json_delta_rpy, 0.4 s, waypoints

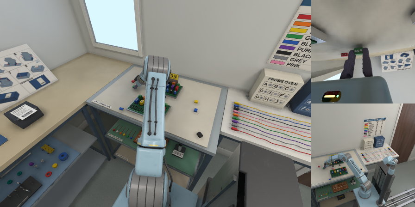R 475 -545 31, 61 3 -79, -5 100 0, 19. Base. Head -63 43. Camera -22 110 625, 33 -65 -68, -89 -45 0

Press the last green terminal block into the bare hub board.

{"arm": {"position": {"x": -24.3, "y": 13.2, "z": 31.1}, "rotation": {"roll": -14.8, "pitch": 5.6, "yaw": 7.0}, "grip": 0.00}}
